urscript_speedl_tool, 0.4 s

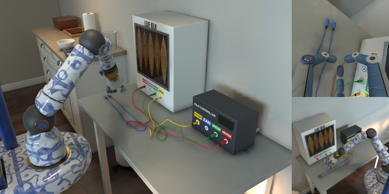R -181 668 1402, 8 79 60, 91 -30 29, 22, tips 0 -19 132, 17 10 132, -17 10 133. Base. Camera 758, -2 46 89, 100 5 0

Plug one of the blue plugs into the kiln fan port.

speedl(in_tool([0.101, -0.125, 0.091, 0.45, 0.23, -0.65]), a=5)
rq_move(215)
set_thumb([0.000, 0.000, 0.000])
set_index([0.000, 0.000, 0.000])
set_middle([0.000, 0.000, 0.000])
set_base([0.000, 0.000, 0.000])
